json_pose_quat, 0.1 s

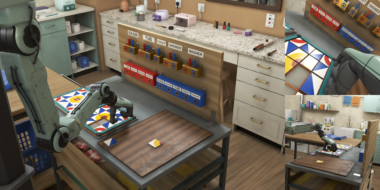R 617 17 38, 5 5 -100, 94 -33 3, 29, tips 23 23 129, 22 90 131, 8 53 87, -13 48 77. Base. Camera -563 -786 893, 78 44 -45, 48 -88 -4
{"arm": {"position": [0.617, 0.017, 0.038], "rotation": [0.006, -0.815, -0.579, -0.032], "gripper": 0.029, "thumb": [0.023, 0.023, 0.129], "index": [0.022, 0.090, 0.131], "middle": [0.008, 0.053, 0.087], "ring": [-0.013, 0.048, 0.077]}, "base": [0.000, 0.000, 0.000]}

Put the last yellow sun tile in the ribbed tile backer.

{"arm": {"position": [0.601, -0.029, 0.042], "rotation": [0.005, -0.816, -0.577, -0.025], "gripper": 0.028, "thumb": [0.022, 0.023, 0.129], "index": [0.021, 0.089, 0.131], "middle": [0.008, 0.053, 0.088], "ring": [-0.013, 0.048, 0.079]}, "base": [0.000, 0.000, 0.001]}
